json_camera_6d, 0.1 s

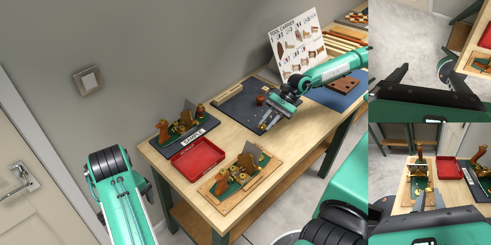R 317 11 1058, -63 78 7, -69 -59 41, 23. L -133 237 691, 9 72 68, 72 -52 46, 110. Base. Camera 894, -9 -72 -69
{"right": {"position": [0.317, 0.011, 1.058], "rotation": [-0.363, -0.209, -0.908, -0.691, -0.594, 0.413], "gripper": 0.023}, "left": {"position": [-0.133, 0.237, 0.691], "rotation": [-0.693, -0.449, 0.563, 0.715, -0.524, 0.462], "gripper": 0.110}, "base": [0.000, 0.000, 0.000]}

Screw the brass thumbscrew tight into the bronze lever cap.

{"right": {"position": [0.303, 0.051, 1.031], "rotation": [-0.443, -0.377, -0.813, -0.672, -0.461, 0.579], "gripper": 0.000}, "left": {"position": [-0.133, 0.237, 0.691], "rotation": [-0.694, -0.450, 0.562, 0.715, -0.524, 0.462], "gripper": 0.110}, "base": [0.000, 0.000, 0.000]}
